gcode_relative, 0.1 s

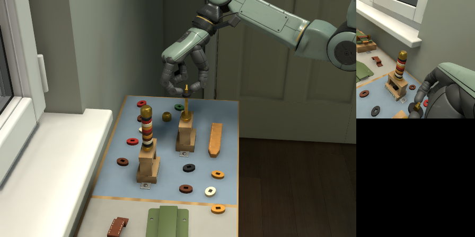R 511 120 151, -22 25 -94, 71 70 2, 9, tips 23 36 129, 24 74 131, 8 54 77, -14 51 69. Camera 33 1152 813, 37 -76 -54, -90 -43 0

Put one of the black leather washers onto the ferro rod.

G91 G1 X-0.7 Y-0.3 Z-15.3 A0.0 B0.0 C0.0 S0.0
